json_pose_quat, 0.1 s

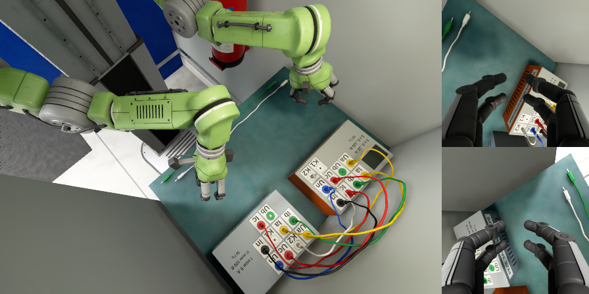R 450 -94 186, 18 -42 -89, -80 46 -38, 27, tips 18 -22 147, 18 22 147, -18 21 147, -18 -22 147. L 511 296 204, 30 27 -91, 86 33 38, 27, tips 18 22 147, 18 -22 147, -18 -22 147, -18 22 147. Base. Camera 542 -99 746, -24 19 -95, 76 65 -6
{"right": {"position": [0.450, -0.094, 0.186], "rotation": [0.019, 0.464, -0.855, 0.233], "gripper": 0.027, "thumb": [0.018, -0.022, 0.147], "index": [0.018, 0.022, 0.147], "middle": [-0.018, 0.021, 0.147], "ring": [-0.018, -0.022, 0.147]}, "left": {"position": [0.511, 0.296, 0.204], "rotation": [0.051, 0.543, 0.814, 0.202], "gripper": 0.027, "thumb": [0.018, 0.022, 0.147], "index": [0.018, -0.022, 0.147], "middle": [-0.018, -0.022, 0.147], "ring": [-0.018, 0.022, 0.147]}, "base": [0.000, 0.000, 0.000]}

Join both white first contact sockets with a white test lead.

{"right": {"position": [0.421, -0.101, 0.160], "rotation": [0.063, 0.510, -0.815, 0.268], "thumb": [0.018, -0.021, 0.147], "index": [0.018, 0.021, 0.147], "ring": [-0.018, -0.021, 0.147]}, "left": {"position": [0.490, 0.300, 0.188], "rotation": [0.023, 0.576, 0.784, 0.229], "thumb": [0.018, 0.021, 0.147], "index": [0.018, -0.021, 0.147], "middle": [-0.018, -0.021, 0.147], "ring": [-0.018, 0.021, 0.146]}}
